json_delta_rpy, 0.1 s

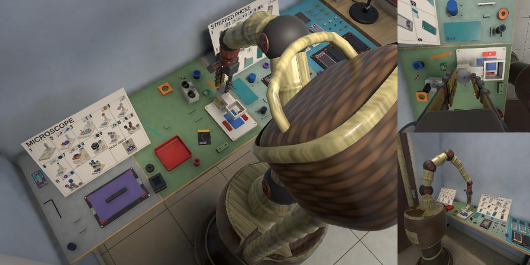R 493 -286 975, 0 0 -100, -98 19 0, 38. Base. Camera 42 404 2092, 29 -35 -89, -73 -68 3

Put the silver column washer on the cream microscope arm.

{"arm": {"position": {"x": -0.1, "y": 0.1, "z": -4.3}, "grip": 0.00}}
